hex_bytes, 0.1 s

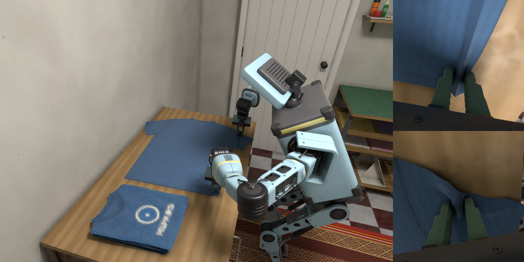R 305 884 1404, 0 100 1, 97 0 -23, 19. L 120 885 897, -1 100 1, 97 1 -24, 18. Base. Camera 899, 2 53 85, 100 -3 0

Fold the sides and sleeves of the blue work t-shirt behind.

8017F4800800800800DAB8007EF80080D801805DD4800800800
